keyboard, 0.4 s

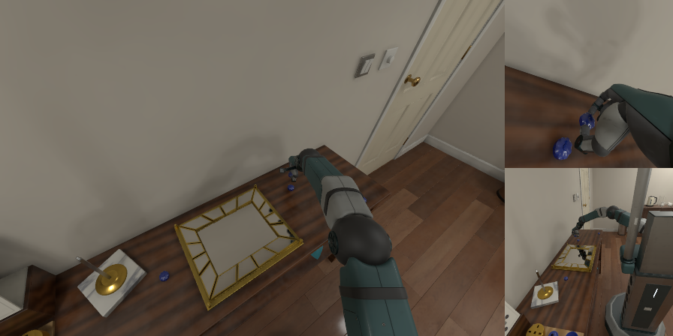R 177 678 614, 0 100 0, 0 0 100, 14, tips 17 26 107, 17 66 108, 6 44 66. Base. Head 57 46. Camera 1514, 0 72 70, 100 0 0

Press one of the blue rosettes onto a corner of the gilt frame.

> a85 r12 s27 q7 x14 middle 0 1 -2
